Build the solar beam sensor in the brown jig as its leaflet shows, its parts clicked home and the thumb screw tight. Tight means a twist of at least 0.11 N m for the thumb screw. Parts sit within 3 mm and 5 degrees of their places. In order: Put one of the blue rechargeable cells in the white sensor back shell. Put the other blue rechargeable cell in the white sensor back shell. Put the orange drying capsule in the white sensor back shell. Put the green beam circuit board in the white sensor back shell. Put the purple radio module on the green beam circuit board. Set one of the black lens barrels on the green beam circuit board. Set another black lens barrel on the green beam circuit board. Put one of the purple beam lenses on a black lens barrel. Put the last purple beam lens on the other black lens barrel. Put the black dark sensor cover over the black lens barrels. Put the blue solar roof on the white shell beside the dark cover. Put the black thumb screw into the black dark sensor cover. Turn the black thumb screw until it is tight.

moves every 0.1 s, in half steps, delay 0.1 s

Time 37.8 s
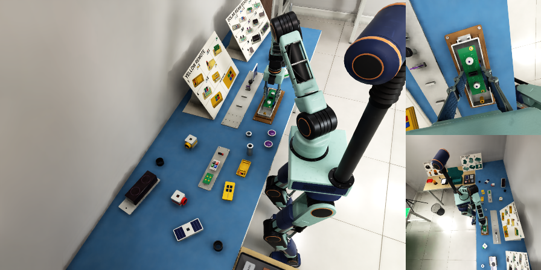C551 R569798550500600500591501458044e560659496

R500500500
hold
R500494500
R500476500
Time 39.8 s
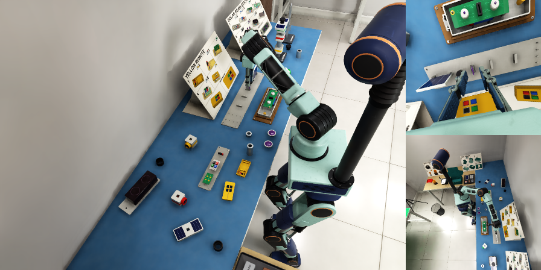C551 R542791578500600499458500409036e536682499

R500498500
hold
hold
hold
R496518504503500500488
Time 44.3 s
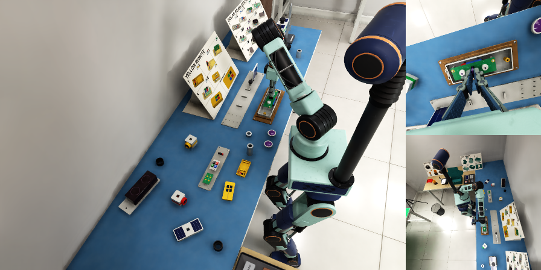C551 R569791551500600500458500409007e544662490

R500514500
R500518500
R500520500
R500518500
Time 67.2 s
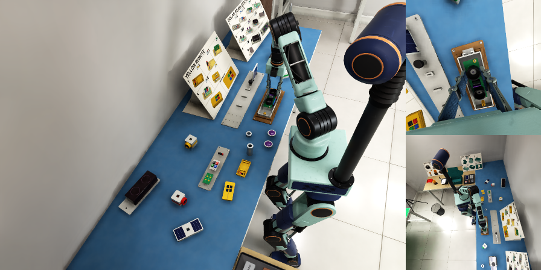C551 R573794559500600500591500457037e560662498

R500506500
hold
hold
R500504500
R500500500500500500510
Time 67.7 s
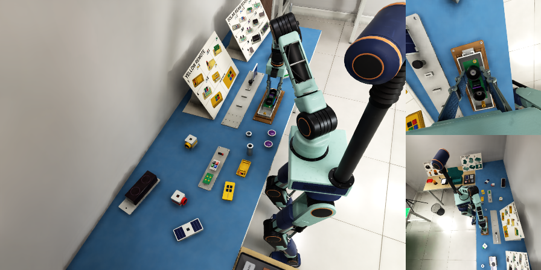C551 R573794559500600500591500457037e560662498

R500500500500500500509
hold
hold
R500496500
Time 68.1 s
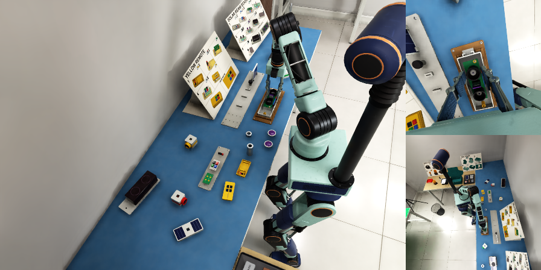C551 R573794559500600500590500457046e560662498

R500478500
R500460497500500500512
R494452486
R490458475
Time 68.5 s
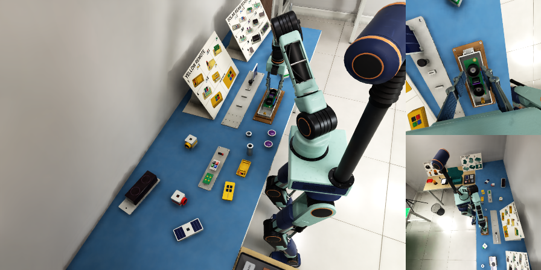C551 R573787557500600500590500457054e560657494

R490480475
R493502480499500499500
R497508489
hold
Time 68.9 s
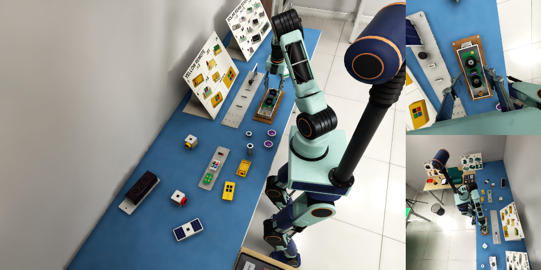C551 R571785553500600500590500457058e559654491

hold
hold
B499501500
B498504500
B497511500
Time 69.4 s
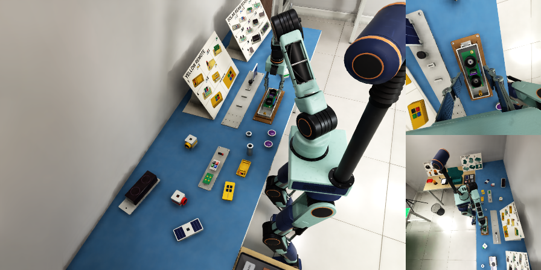C551 R571785552500600500590500457058e559654490

B495518500
B492525500
B491529500
B490531500
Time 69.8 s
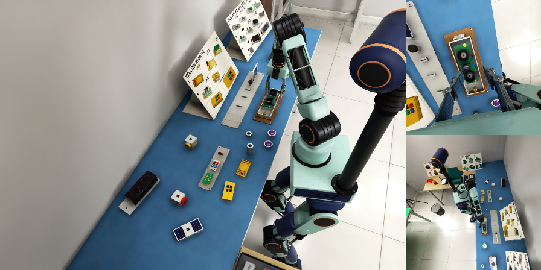C551 R573785542500600500590500457058e560654480

B490532500
B491531500
B492527500
B493521500
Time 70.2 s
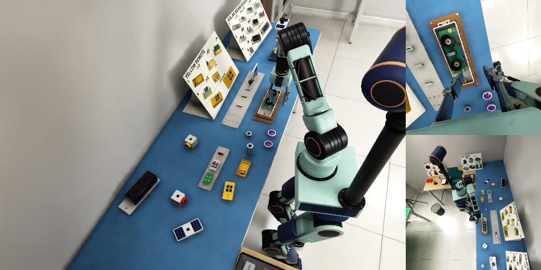C551 R574785528500600500590500457058e562654466

B496514500
B498507500
hold
hold
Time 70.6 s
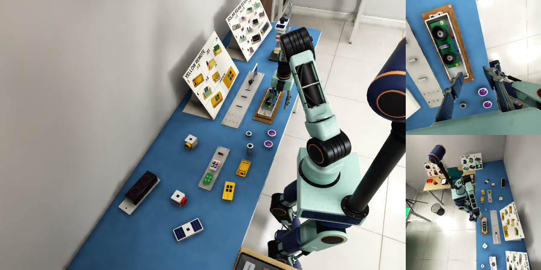C551 R574785524500600500590500457058e562654462

hold
hold
R492500479
R482500454
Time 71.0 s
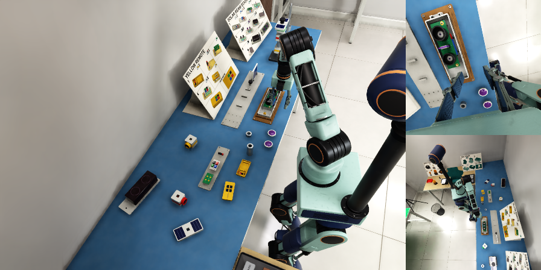C551 R574785523500600500590500457058e562653461

R474500430
R469500415
R467506408
R468514414
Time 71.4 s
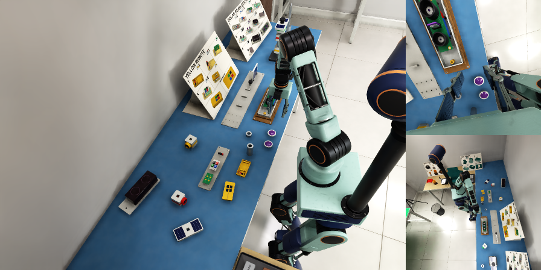C551 R568785508500600500591500457058e560648454

R476532435
R485546457
R492544479
R497532494
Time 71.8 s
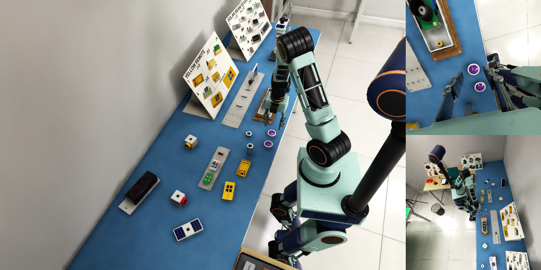C551 R563794495501600500590500457058e558647451

R499516499
hold
R500500500
hold
hold
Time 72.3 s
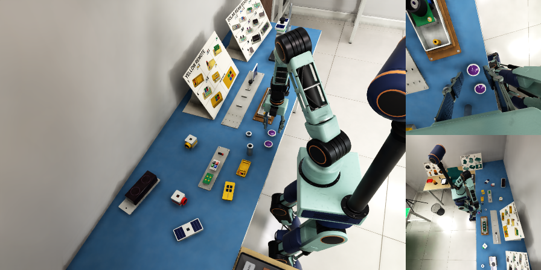C551 R563796495500600500590500457058e558649453

hold
hold
R499500501
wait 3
R499512499501500501500
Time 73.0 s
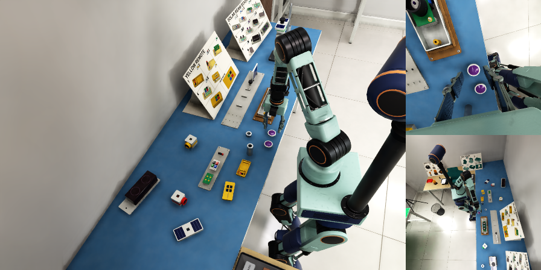C551 R563796495500600500591500457058e557649453

R497526497
R498530496
R499528499500498500500
R500520500
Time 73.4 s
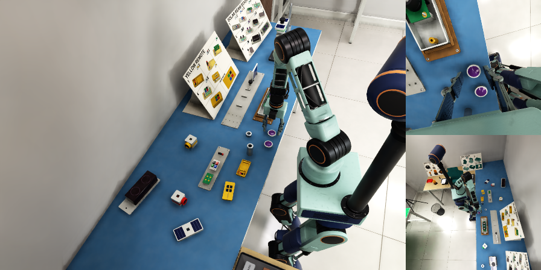C551 R562802494500600500591500458058e558652457

R500514500
R500508500
R500504500
hold
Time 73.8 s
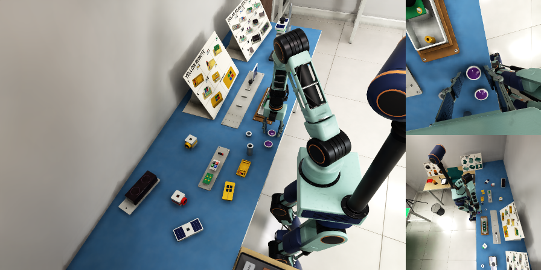C551 R562804494500600500591500458058e558653459

hold
R500500500500500500471
hold
hold
hold
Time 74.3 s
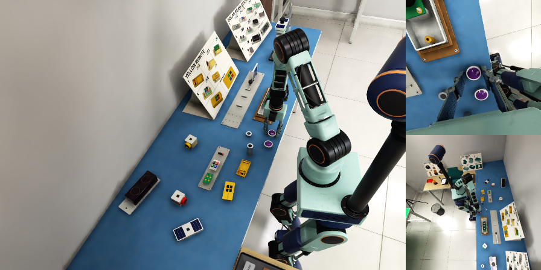C551 R562804494500600500591500458040e558653459

hold
hold
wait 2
R500492500
R501478501
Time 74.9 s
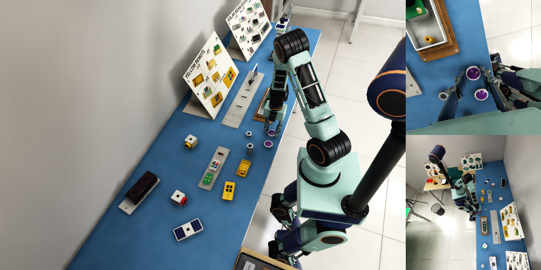C551 R562804494500600500591500458039e558653459

R500446503
R502420510
R508420542
R512438582
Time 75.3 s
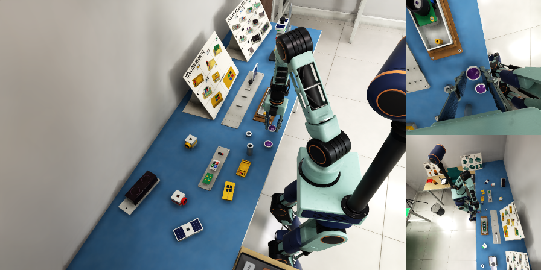C551 R563791496499600501591501458039e559646449

R515466608
R518490620
R520500624
R520500624
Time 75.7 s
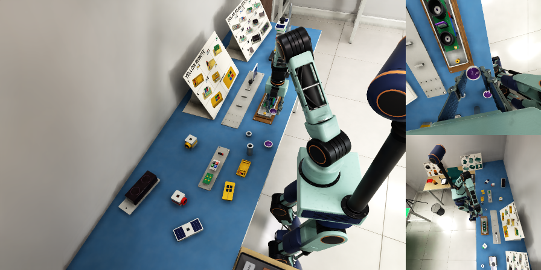C551 R567785520500600499591500458039e559654460

R520500624
R518502620
R515502608
R513504590
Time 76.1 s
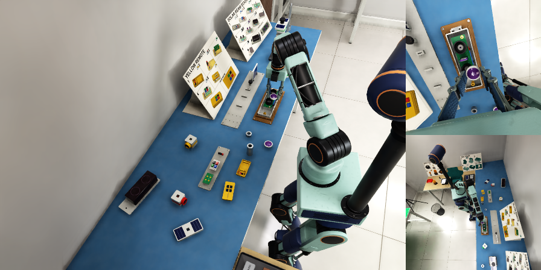C551 R571785546500600499591499458039e562669474

R509506565
R506510541
R504506520
R500502506
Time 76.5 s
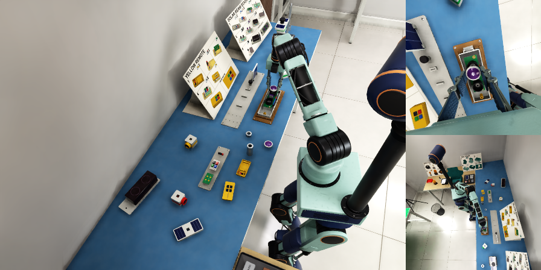C551 R573786559500600500591500458039e565677480

hold
hold
hold
R500508500
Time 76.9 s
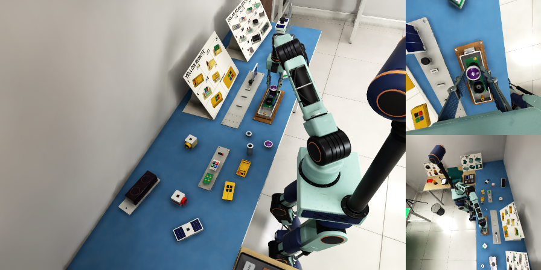C551 R573786559500600500591500458039e564677480

R501514499
R501518499
R500516500
R499516499
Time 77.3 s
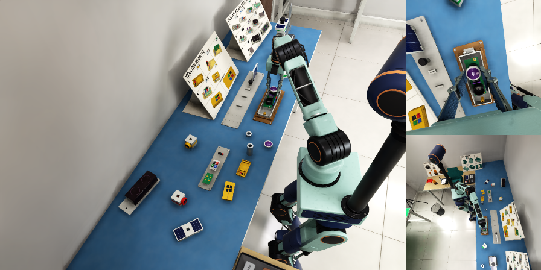C551 R573790559500600500591500458039e564679481

R500514500
R500514500
R500512500
R500518500
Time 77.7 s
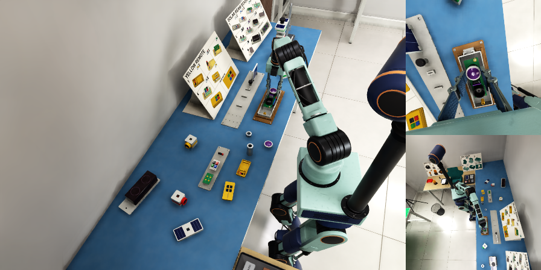C551 R573791558500600500591500458039e564680481

R500522500
hold
hold
R500510500
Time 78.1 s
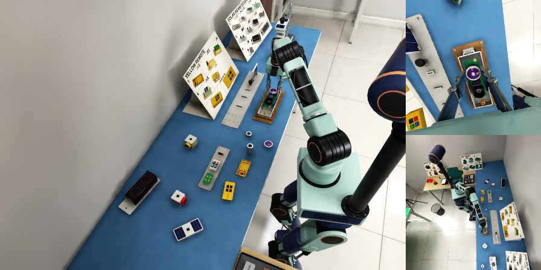C551 R573792558500600500591500458039e564680482

R500502500500502500510
R500500500
hold
hold
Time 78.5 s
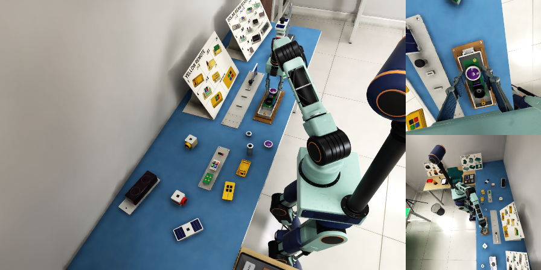C551 R573792558500600500590500457049e564680481

R500496500
R500480500
R498466493500500500509
R493472461
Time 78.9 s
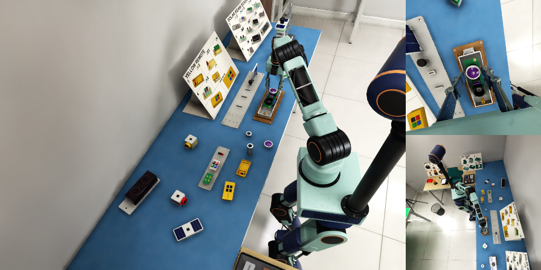C551 R573788558500600500590500457050e564677480

R485490424
R480498400
R478500388
R478500385
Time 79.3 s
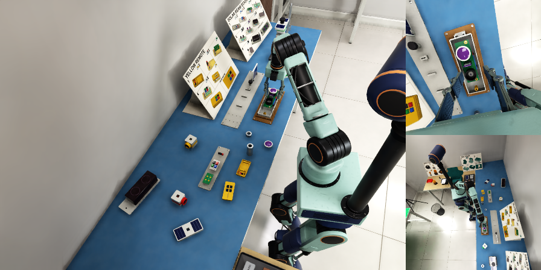C551 R569786538500600501590500457058e560662468

R478500385
R476500384
R478500385
R478502385
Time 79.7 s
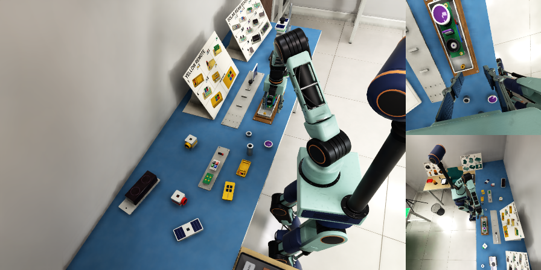C551 R563786513500600501590500457058e558650454

R479502383
R479502383
R479506389
R482522410
